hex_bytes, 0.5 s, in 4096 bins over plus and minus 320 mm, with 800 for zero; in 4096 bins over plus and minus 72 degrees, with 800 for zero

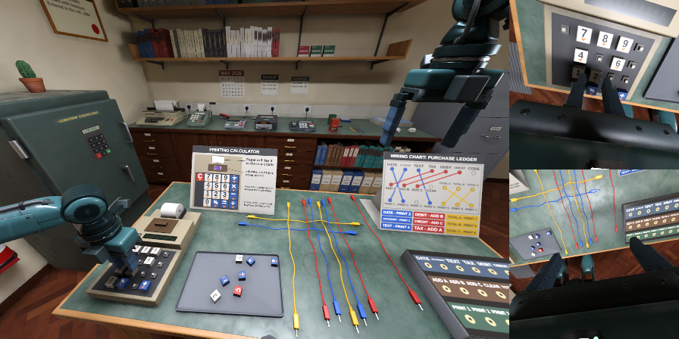R 325 120 321, 0 100 0, 100 0 -7, 110. L -332 435 254, 0 100 0, 99 0 -12, 27. Base. Camera 1318, 0 51 86, 100 0 0

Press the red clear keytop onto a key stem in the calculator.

800800800800800800000813B677FB802807858C13800800800
